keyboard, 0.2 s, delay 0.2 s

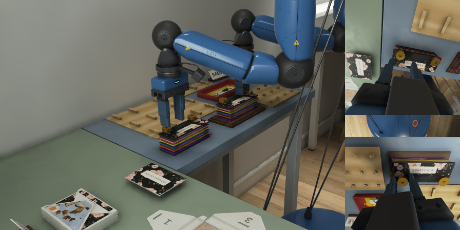R 209 431 1245, 0 100 0, -55 0 -83, 34. L -24 412 980, 0 100 0, 69 0 73, 45. Base. Camera 504, -2 38 93, 100 6 0

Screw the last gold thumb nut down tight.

R> r1 q2
